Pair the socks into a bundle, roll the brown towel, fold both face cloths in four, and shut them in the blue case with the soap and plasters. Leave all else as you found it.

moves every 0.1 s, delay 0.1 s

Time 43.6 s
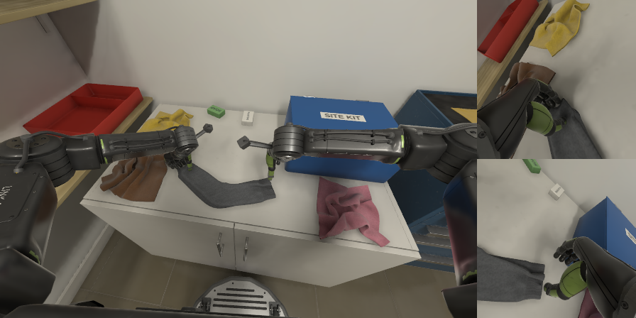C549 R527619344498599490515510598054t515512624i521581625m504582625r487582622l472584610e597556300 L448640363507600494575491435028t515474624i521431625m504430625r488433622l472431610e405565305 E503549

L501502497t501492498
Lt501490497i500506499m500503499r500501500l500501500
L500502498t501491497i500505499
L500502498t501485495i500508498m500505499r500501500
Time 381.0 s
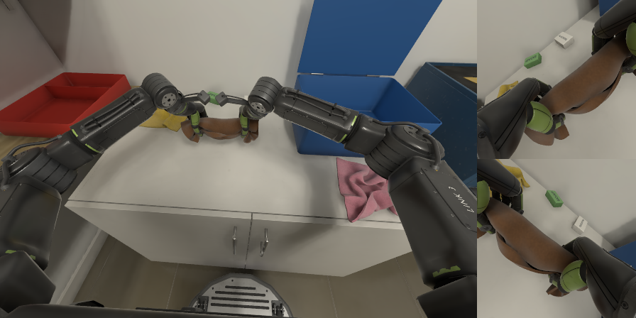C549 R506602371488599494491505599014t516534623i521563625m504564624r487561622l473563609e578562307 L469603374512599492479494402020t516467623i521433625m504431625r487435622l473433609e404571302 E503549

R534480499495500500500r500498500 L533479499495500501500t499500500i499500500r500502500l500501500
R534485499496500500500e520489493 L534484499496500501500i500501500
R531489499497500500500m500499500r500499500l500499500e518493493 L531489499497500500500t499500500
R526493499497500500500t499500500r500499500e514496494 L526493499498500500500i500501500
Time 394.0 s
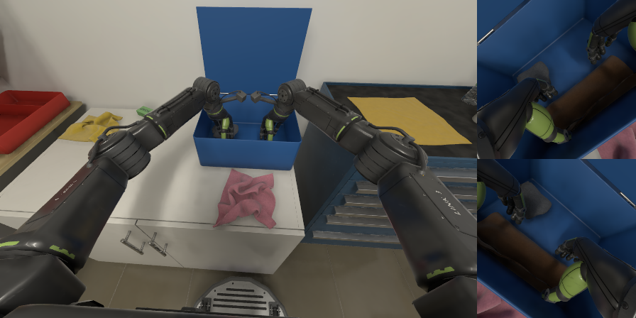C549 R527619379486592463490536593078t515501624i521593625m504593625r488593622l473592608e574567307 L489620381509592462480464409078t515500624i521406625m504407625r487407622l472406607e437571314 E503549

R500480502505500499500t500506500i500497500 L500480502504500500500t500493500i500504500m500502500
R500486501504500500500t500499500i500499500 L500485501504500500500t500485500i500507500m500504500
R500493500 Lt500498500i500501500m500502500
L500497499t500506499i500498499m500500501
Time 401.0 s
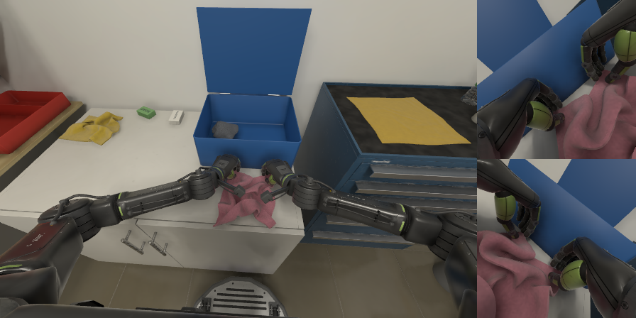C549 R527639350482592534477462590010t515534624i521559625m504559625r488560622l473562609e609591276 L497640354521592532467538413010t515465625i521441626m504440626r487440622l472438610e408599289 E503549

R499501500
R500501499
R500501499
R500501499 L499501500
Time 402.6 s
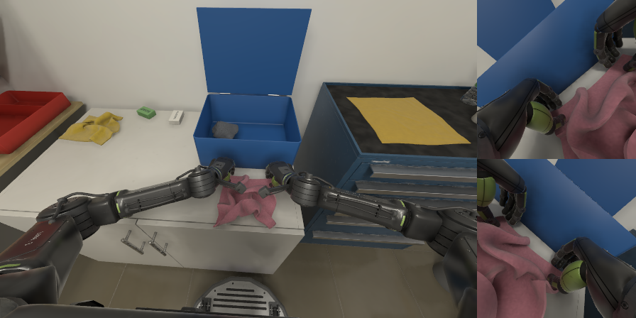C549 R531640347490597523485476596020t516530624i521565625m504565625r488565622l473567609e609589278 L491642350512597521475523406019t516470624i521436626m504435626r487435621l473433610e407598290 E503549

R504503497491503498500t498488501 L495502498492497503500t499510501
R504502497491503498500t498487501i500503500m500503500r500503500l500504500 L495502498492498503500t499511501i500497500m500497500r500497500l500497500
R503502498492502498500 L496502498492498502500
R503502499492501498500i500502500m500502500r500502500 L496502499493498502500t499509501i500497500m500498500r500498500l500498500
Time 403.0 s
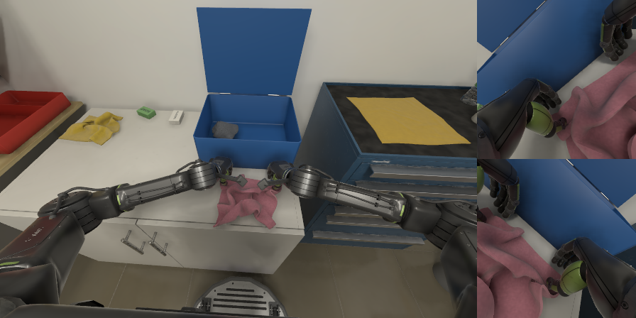C549 R533640346494599511489488599031t515522624i521568625m504568625r488569622l473571609e607587281 L489642349507599511478512403030t516477624i521432626m504432626r487431621l473430610e408596292 E503549

R502502499494501498500t500495500 L497501499494499502500
R501501499496501499500t500497500i500501500m500501500 L498501499496500501500t499505500
Rt500499500 L499500499498500501500t499502500
Rt500501500 Lt499500500
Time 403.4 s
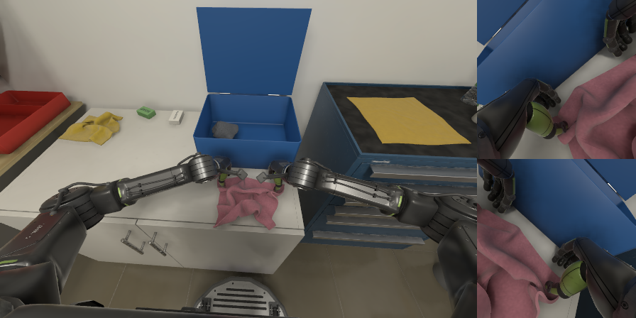C549 R534641345496600502490497599039t514516625i521570625m504570625r488570622l473572609e606586283 L488642348504600502479502402038t515483625i521430626m504430626r487429621l473428610e409595294 E503549

Rt500503500 Lt499499500
Rt500504500 Lt499497500
Rt501502500m500499500r500497500l499497500 L500500500i500499500m500499500r500499500l500498500
R500501500498500499500t501504500i500501500m500501500r500501500l499501500 L500500500498500500500t500497500
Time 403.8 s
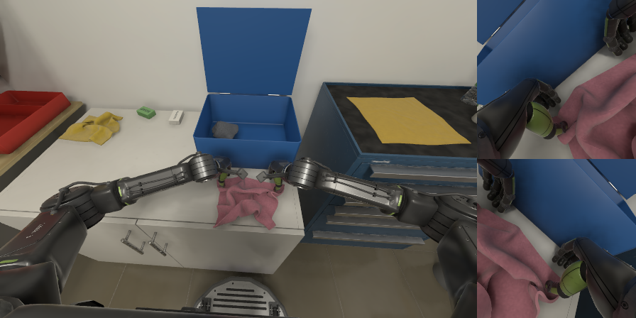C549 R534641345496600502490498600037t514518625i521570625m504570625r488570622l473572609e606586283 L487642348504600501479502402037t514482624i521429626m504430626r487429621l473428610e409594294 E503549

R500500500495500499500t501504500l500502500 L500500500496500500500t500497500
R500500500t501505500 Lt501497500
L500499500
Lt501498500
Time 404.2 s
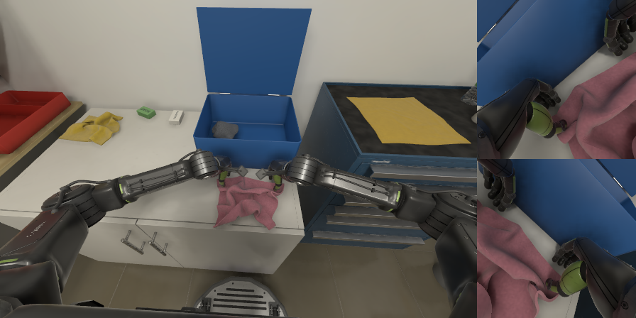C549 R534641345497600497490503599034t515522625i521571625m504571625r488571622l473573609e605585284 L488642348504600497479498402035t514479624i521429626m504429626r487428622l473426610e410594295 E503549

Lt501498500
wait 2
Rt500501500
L500500500
hold
L500500499
Rt499500499
Lt501500500
hold
R500501499 L500501499
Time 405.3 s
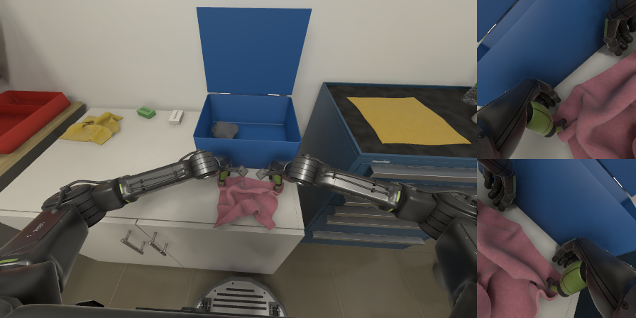C549 R534641345497600497490503599033t515523624i521571625m504571625r488571622l473574609e605585284 L488642348504600497479498402033t515477624i521428626m504429626r487428622l473426610e410594295 E503549

R499502499t500499500 L500502499
hold
R500502499t500501500i500499500m500499500r500495500l500494500 L500502499t500497499i500502499m500502499r500507500l500507500
Rt501507499i500496499m500498499 Lt501493499i500504499m500503499
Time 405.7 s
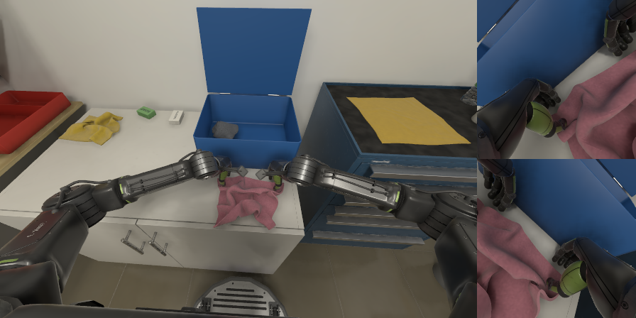C549 R534641345497600497490502600033t515523624i521571625m504571625r488571622l473574609e605585285 L488643349504600497479498402033t515477624i521429626m504429626r487428622l472426610e410594295 E503549

R500503499t502514498i500493499m500496499 Lt500498500i500501500m500501500
Rt502518496i500491498m500495499r500498499 L500502500t501495499i500502500m500501500
Rt501511498i500495499r500498500l500498500 Lt500502501i500499501m500499501r500495500l500496500
Rt500500501i500499500m500498500r500496500l500497500 Lt500503501m500499500
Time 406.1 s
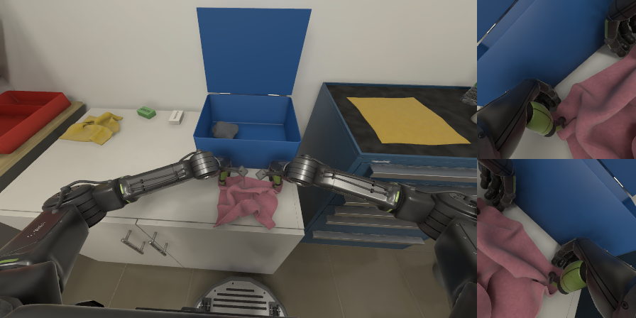C549 R534642345497600497490502600013t516537621i521563624m504567624r488566622l473568609e605585285 L488643349504600497479498402027t515473623i521431625m504431625r487435621l472433610e410594295 E503549

Rt499496502m500498501l500496500 L499503499t500501501i500501500m500501500r500502500l500502500
R500502498t499495502i500501501m500499501r500497500 L499503499t500494499i500504499m500503499r500506500l500505500
R500503498t499494502r500498500l500498500 Lt501490498i500506498m500504499
Rr500498500l500498500 L499502499t500501500i501500500m500499500r500499500l500499500
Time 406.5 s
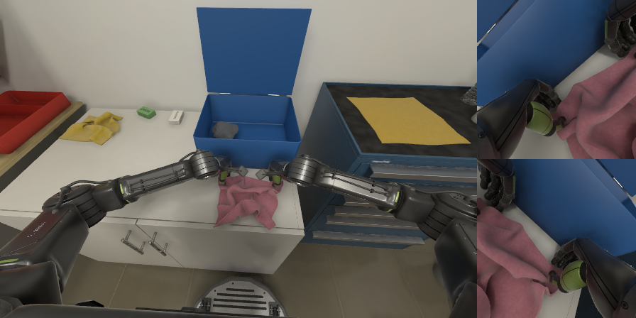C549 R534642346497600498490502600013t516536622i521564624m504565625r488562622l473564609e605585285 L488643349504600497479498402024t515472624i521433625m504433625r487436622l472434610e410594295 E503549

Rm500499500 Lt500498500i500501500m500500501r500501500l500501500
Rt499494502i500501501m500500501r500502500l499502500 L500502500t501492498i500504499m500502499
Rt499493502i500502501m500501501r500505500l499505500 Lt501486496i499508498m500505499
Rt499492502l500505500 Lr500502500l500502500
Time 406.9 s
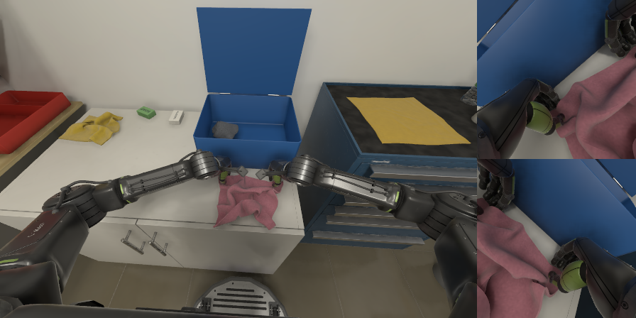C549 R534642346497600498490502600014t516535623i521564625m504565625r488562622l472564609e605585285 L488643349504600497479498402014t516465622i521437624m504434624r487437622l472435610e410594295 E503549

Rt499498501i500499500m500500501r500497500l500497500 L500502499t501489496i500506498m500504499r500502500l500502500
Rt500503500i500497499m500499500 Lt501494498i500505499m500504499r500502500l500503500
R500503497t500504500i500496499 Lt500496499i500503500m500503500r500502500
Rm500498499r500498500l500498500 L500502499t500498500i500502500
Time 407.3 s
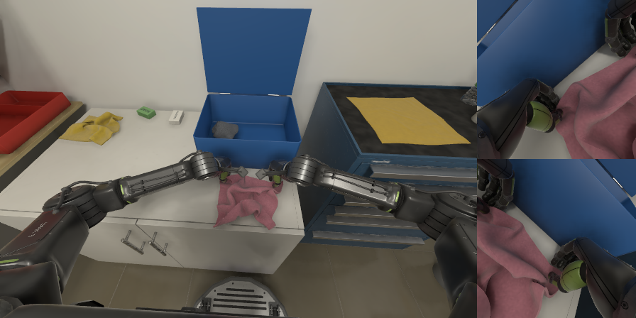C549 R534641346497600498490502600013t516535623i521562625m504564625r488561622l472563609e605585285 L488643349504600498479498402003t516458620i521441623m504437624r487439622l472437610e410594295 E503549

R500503499t500501500i500499500m500499500r500498500 L500503499t500500501i500502500r500502500l500502500
Rt500499500l500499500 Lt500502501i500501500r500502500
Rt500503499i500498500m500498500l500499500 Lt500500501i500502500
Rt500505499
R500502499t501511497i500494498m500497499l500499500 L499503498t500494498i500505499m500503500r500501500l500501500
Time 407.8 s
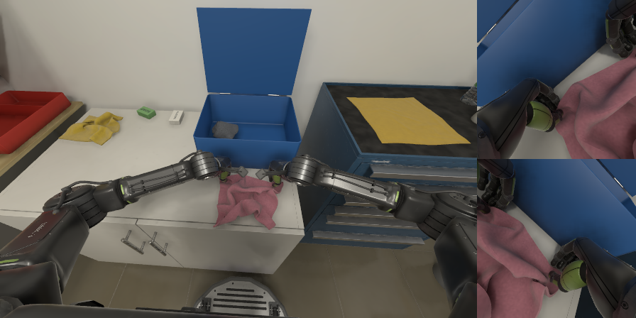C549 R534642346497600497490502599009t516537623i521560625m504562625r488559622l472561609e605585285 L488643349504600498479499402003t516458621i521441624m504438624r487442622l472440610e410595295 E503549

Rt501515494i499491497m500495498r500499500l500499500 Lt501490496i500507498m500505499
R500502499t502521491i499488496m500494498r500498500l500498500 L499503498t502483492i500511496m500507498r500501500l500501500
Li499511496m500507498r500501500l500501500
R500503498t503523489i499486495m500495499 Lt503479490i499514495m500508498r500501500l500502500
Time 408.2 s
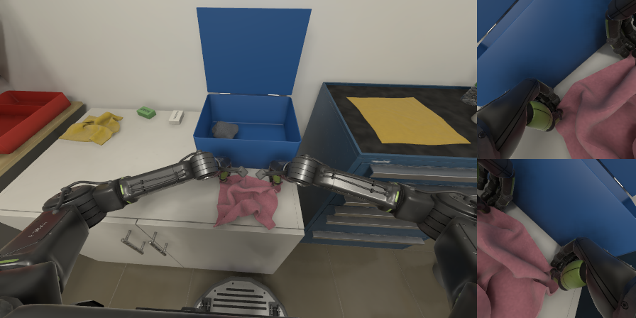C549 R534642346497600497490502600000t515543621i521558624m504557623r488557622l472559609e605585285 L488643349504600498479499402000t516457621i521442624m504441623r487443622l472441610e410595295 E503549

Rt504523488i499485494m500495498r500498500l500499500 Lt503478489i499515494r500501500
Rt504524487i500484494m500495498l500498500 Lt503477489i499516494m501506498r500502500
Rt504524487i500483494m500495498 Lt503477488i499517493m501507497r500502500l501502500
Rr500499500 Lt503477488r500502500
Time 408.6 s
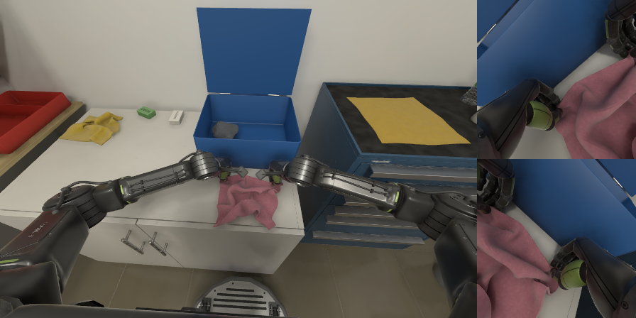C549 R534642346496600498490502600000t515544621i521558624m504556623r488555622l472557609e605586285 L488643349504600498479499402000t516456621i521442625m504443624r487445622l472443610e410595295 E503549

Rm501495498r500499500l500499500 L499503499t503476488i499518493r500502500
Rt504524487i498483493m501494498r500498500l500499500 Lm500508497
L499502499l500501500
Ri499483493l500499500 Lt503476487r500501500
Li499519492
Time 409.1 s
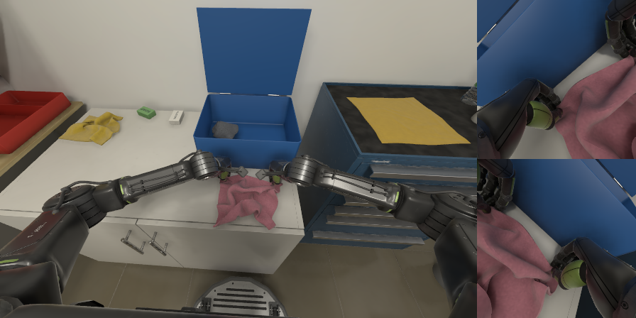C549 R534642346496600498490502600000t514545621i520557624m504555623r488554622l473556609e605586285 L488643349504600498479499402000t516455621i521442625m504443624r487447622l473444610e410594295 E503549

Lm501509497
Ll500501500
Rt505524488 Lt503475487
R500499499 L500500499r500501500
R500493499500500500500 L499494498500499500500
